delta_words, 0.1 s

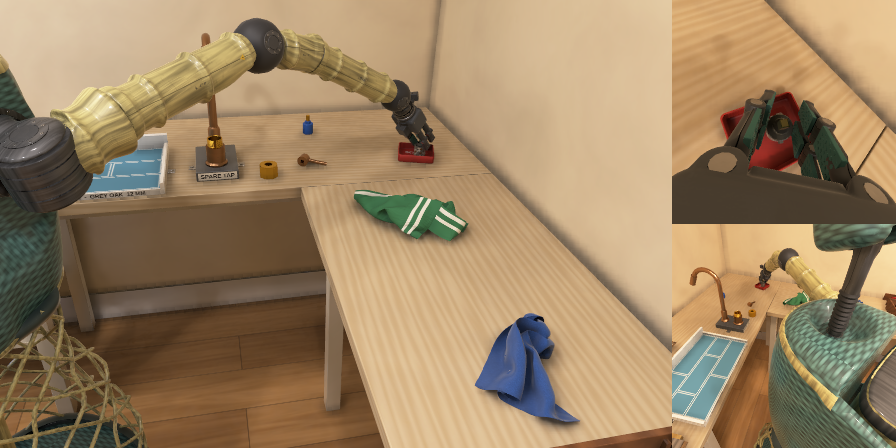R 285 685 1657, 46 74 48, 72 -1 -69, 33. Base. Camera 1604, 1 52 86, 100 -3 0

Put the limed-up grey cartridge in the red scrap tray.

R down 4 open 26 B500500500
